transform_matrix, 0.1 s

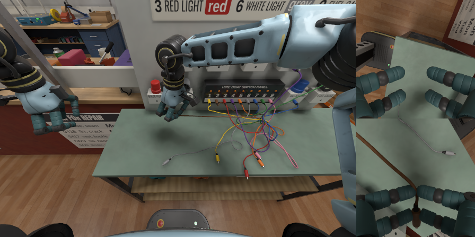R 441 15 173, 1 2 -100, -77 64 1, 0, tips 19 -7 108, 19 9 109, -19 12 108, -19 -11 108. L 362 327 221, 0 0 -100, 96 27 0, 25, tips 19 21 109, 19 -21 109, -19 -21 109, -19 21 109. Base. Head 0 48. Camera 132 1 502, 67 0 -74, 0 -100 0
right matrix: -0.638 -0.770 0.006 0.441 -0.770 0.638 0.016 0.015 -0.016 0.006 -1.000 0.173; gripper: 0.000; thumb: 0.019 -0.007 0.108; index: 0.019 0.009 0.109; middle: -0.019 0.012 0.108; ring: -0.019 -0.011 0.108
left matrix: -0.269 0.963 0.000 0.362 0.963 0.269 -0.002 0.327 -0.002 -0.001 -1.000 0.221; gripper: 0.025; thumb: 0.019 0.021 0.109; index: 0.019 -0.021 0.109; middle: -0.019 -0.021 0.109; ring: -0.019 0.021 0.109
base: 0.000 0.000 0.000
head: -0.001 0.838

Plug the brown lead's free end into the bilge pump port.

right matrix: -0.639 -0.769 0.006 0.441 -0.769 0.639 0.014 0.016 -0.014 0.004 -1.000 0.173; thumb: 0.019 0.001 0.103; index: 0.019 -0.004 0.099; middle: -0.019 0.001 0.100; ring: -0.019 0.000 0.100
left matrix: -0.269 0.963 -0.001 0.362 0.963 0.269 -0.002 0.328 -0.002 -0.001 -1.000 0.221; gripper: 0.026; thumb: 0.019 0.022 0.109
base: 0.001 0.008 0.000
head: -0.003 0.837
